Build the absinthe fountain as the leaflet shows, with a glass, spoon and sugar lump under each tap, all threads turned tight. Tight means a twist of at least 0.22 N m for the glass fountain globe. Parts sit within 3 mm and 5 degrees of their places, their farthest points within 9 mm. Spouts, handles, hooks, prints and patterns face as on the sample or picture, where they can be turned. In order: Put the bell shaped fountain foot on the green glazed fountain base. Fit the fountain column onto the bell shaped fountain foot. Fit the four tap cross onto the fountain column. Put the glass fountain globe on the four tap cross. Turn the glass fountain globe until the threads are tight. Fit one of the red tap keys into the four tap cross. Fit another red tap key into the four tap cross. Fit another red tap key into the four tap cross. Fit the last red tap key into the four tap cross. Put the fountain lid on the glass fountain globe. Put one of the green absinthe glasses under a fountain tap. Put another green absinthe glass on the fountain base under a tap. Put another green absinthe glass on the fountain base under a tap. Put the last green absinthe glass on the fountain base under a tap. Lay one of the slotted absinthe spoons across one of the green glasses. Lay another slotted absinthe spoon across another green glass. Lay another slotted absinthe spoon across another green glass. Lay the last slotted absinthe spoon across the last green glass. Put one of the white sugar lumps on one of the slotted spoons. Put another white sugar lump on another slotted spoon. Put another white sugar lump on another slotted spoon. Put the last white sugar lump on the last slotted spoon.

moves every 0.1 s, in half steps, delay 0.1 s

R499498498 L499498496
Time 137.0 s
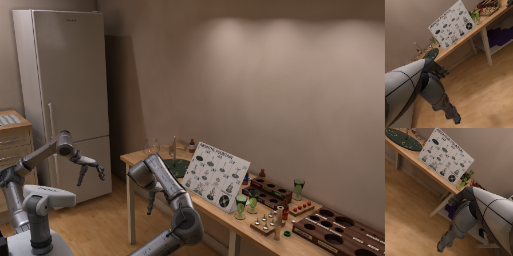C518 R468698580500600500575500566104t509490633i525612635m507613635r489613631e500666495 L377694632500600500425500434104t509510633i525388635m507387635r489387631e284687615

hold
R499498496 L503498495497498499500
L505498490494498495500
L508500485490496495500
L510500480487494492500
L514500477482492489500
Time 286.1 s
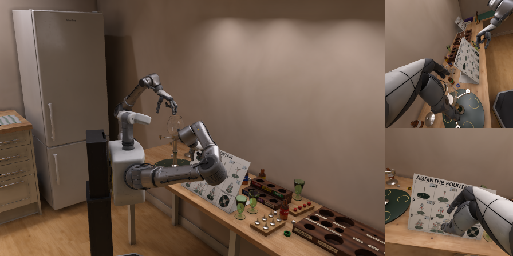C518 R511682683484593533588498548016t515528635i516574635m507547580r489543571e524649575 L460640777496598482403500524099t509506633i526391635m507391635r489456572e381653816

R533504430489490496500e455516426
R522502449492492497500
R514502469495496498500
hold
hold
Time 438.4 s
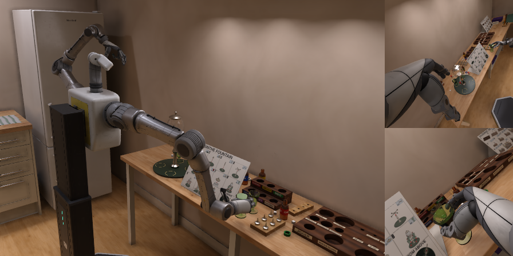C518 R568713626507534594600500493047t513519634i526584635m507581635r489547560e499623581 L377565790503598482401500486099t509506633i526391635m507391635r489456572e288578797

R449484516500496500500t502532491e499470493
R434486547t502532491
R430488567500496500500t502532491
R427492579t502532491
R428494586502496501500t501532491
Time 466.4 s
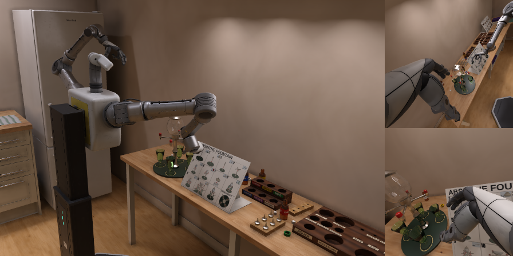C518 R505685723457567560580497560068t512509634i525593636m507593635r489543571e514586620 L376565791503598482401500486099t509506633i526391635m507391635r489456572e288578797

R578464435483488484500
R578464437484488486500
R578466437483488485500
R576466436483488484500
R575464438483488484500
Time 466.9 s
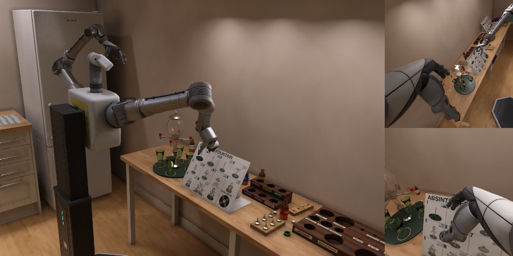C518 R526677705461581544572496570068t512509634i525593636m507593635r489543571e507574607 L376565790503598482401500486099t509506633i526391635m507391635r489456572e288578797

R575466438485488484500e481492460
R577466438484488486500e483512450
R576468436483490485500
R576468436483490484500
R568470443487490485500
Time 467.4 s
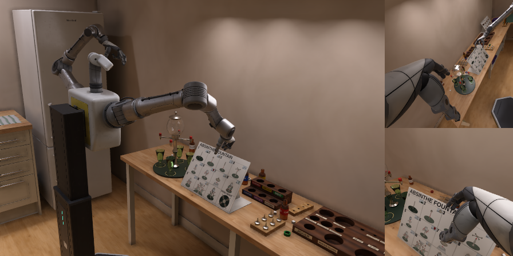C518 R545669689468590529564498577068t512509634i525593636m507593635r489543571e503574597 L376565790503598482401500486099t509506633i526391635m507391635r489456572e288578797

R557472452488490488500
R543478465491492491500
R526486477494496495500
R511492490497498497500
R502496496
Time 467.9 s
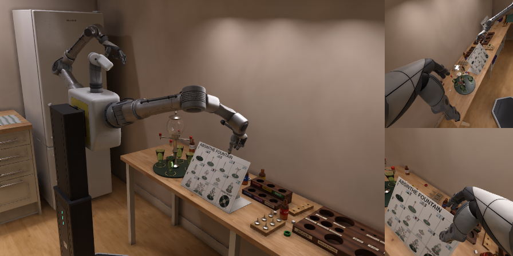C518 R561663676475595517557500582068t512509634i525593636m507593635r489543571e502577593 L377565790503598482401500486099t509506633i526391635m507391635r489456572e288578797

hold
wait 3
R496498500
R495498502
hold
hold
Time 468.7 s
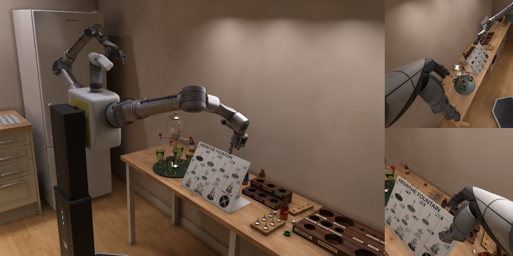C518 R560663677476595517557500582068t512509634i525593636m507593635r489543571e502577593 L377565790503598482401500486099t509506633i526391635m507391635r489456572e288578797

hold
B501500502
B502500509
B505501519
B508502528
B510502537
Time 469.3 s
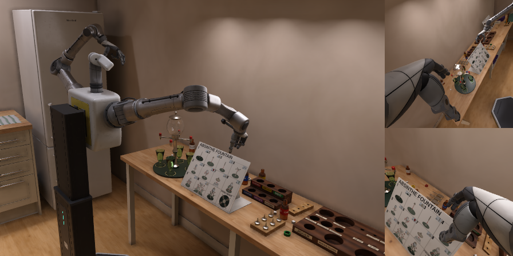C518 R561663683475595517555499584068t512509634i525593636m507593635r489543571e505577598 L374565791503598483401500483099t509506633i526391635m507391635r489456572e285578796

B512503546
B515504554
R496498500 B516504561
B518504568
B519505572
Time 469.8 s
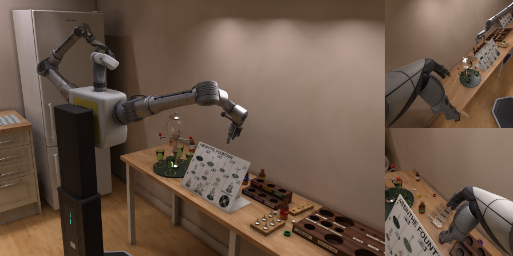C518 R559663724472595512539500592068t512509634i525593636m507593635r489543571e519577630 L355565796506598483406500465099t509506633i526391635m507391635r489456572e268578785

B520505576
B521505579
B521505581
B521506581
B521506579
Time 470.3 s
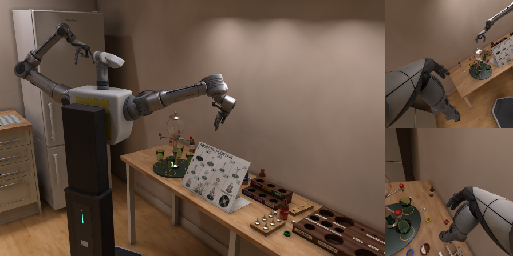C518 R538663793470595502507500600068t512509634i525593636m507593635r489543571e530577697 L322565797511598486422500437099t509506633i526391635m507391635r489456572e240578755

B521505577
B520505573
B518505568
B517504563
B515503557
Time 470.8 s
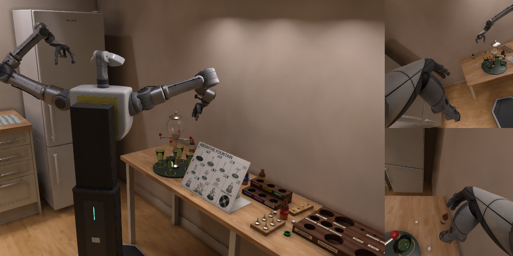C518 R506663841471595495482500598068t512509634i525593636m507593635r489543571e524577740 L296565790514598489441500420099t509506633i526391635m507391635r489456572e229578732

B513503549
B510503540
B508502532
B506501522
B504500512
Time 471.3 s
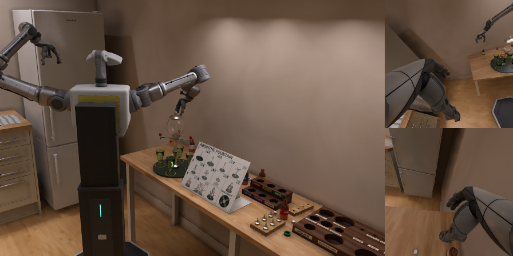C518 R475663868472595489464500593068t512509634i525593636m507593635r489543571e512577774 L278565780516598492456500410099t509506633i526391635m507391635r489456572e223578710

hold
hold
hold
hold
hold
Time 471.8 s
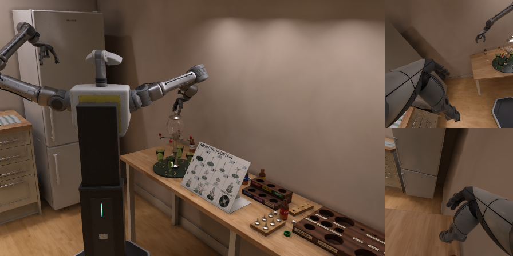C518 R474663870472595489463500593068t512509634i525593636m507593635r489543571e511577775 L278565779516598492457500410099t509506633i526391635m507391635r489456572e223578710

hold
hold
hold
hold
E494500
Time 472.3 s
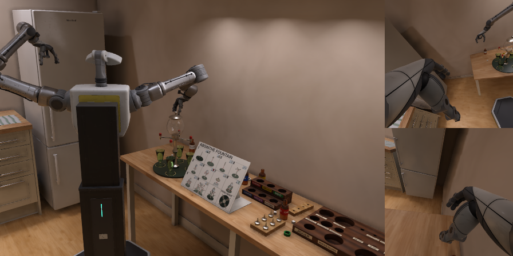C518 R474663870472595489463500593068t512509634i525593636m507593635r489543571e511577776 L278565780516598492457500410099t509506633i526391635m507391635r489456572e223578710

E473502
E441504
E407507
E381509
E369510
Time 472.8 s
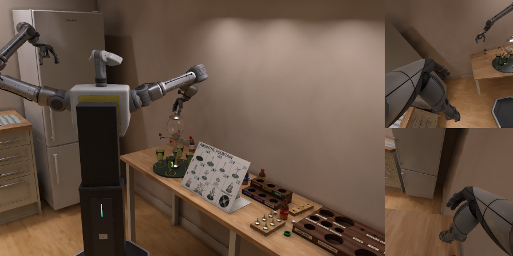C518 R474663870472595489463500593068t512509634i525593636m507593635r489543571e511577775 L278565780516598492457500410099t509506633i526391635m507391635r489456572e223578710

E373510
E393508
E425506
hold
hold
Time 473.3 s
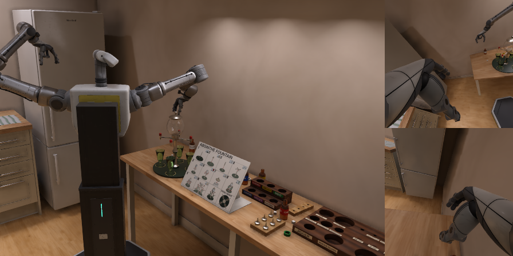C518 R474663870472595489463500593068t512509634i525593636m507593635r489543571e511577775 L278565780516598492457500410099t509506633i526391635m507391635r489456572e223578710

hold
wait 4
Rt500499500i500501500m499499500
Rt499496501i498506501m499487496
Rt498489501i494512500m498467480
Rt498485500i494512500m499461461
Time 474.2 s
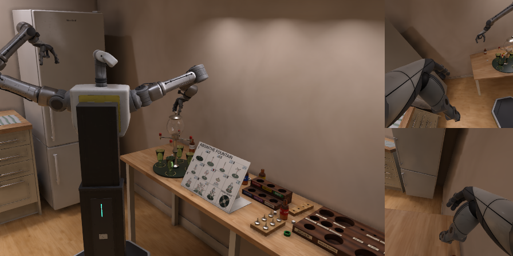C518 R474663870472595489463500593069t511506634i524598636m506584633r489543571e511577776 L278565780516598492457500410099t509506633i526391635m507391635r489456572e223578710

Rt498487499i493512498m501472458
Rm501488471
hold
Rm500498493
Rt500499500m500500495
